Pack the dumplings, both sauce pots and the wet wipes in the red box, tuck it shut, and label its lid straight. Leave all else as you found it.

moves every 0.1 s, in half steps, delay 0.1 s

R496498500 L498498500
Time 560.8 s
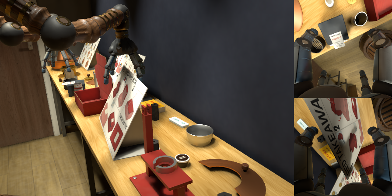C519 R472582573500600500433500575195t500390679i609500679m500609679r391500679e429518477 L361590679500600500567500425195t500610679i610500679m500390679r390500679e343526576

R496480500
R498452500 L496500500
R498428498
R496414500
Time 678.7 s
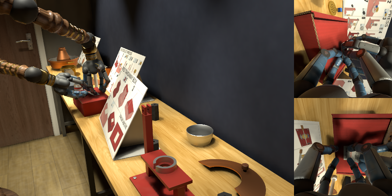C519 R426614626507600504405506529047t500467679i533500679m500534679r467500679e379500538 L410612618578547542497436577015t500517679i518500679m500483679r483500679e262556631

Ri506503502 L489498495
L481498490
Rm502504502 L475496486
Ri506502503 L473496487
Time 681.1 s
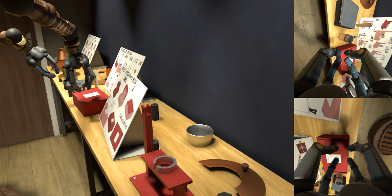C519 R413598593509599505405507529048t500467679i534500679m500534679r467500679e394490492 L363590641553580528518457588021t500520679i520500679m500480679r480500679e233540670

R501464407
R499474432e499476446
R498484460
hold
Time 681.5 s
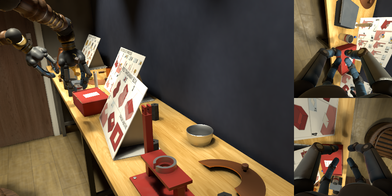C519 R413590573508600505405506529048t500467679i534500679m500534679r467500679e393485472 L363589641553580528518457588021t500520679i520500679m500480679r480500679e234540670

hold
hold
hold
R498498498
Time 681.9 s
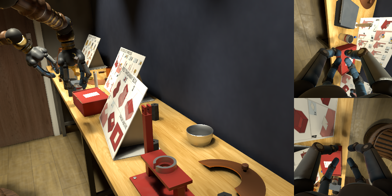C519 R414590571508600505405506529048t500467679i534500679m500534679r467500679e393484471 L363590641553580528518457588021t500520679i520500679m500480679r480500679e234540670

hold
hold
hold
hold
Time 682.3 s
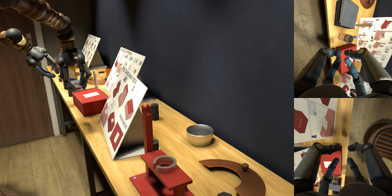C519 R414590571508600504405506529048t500467679i534500679m500534679r467500679e393484471 L363590641553580528518457588021t500520679i520500679m500480679r480500679e234540670

hold
hold
hold
hold
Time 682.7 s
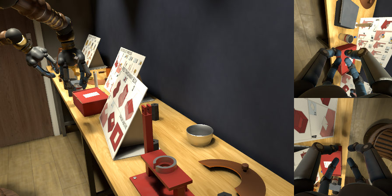C519 R414590571508600504405506529048t500467679i534500679m500534679r467500679e393484471 L363590641553580528518457588021t500520679i520500679m500480679r480500679e234540670

done
